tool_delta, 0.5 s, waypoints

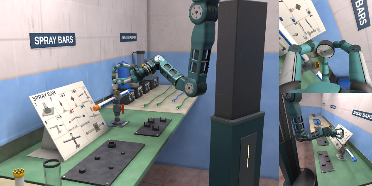R -129 218 1510, -97 17 18, 8 -50 86, 45, tips 0 -30 152, 28 16 152, -26 15 152. Base. Camera 504, 0 20 98, 100 1 0

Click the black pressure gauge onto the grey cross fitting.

R463566516486492502486t500531485i462479476m537479475 B500500500
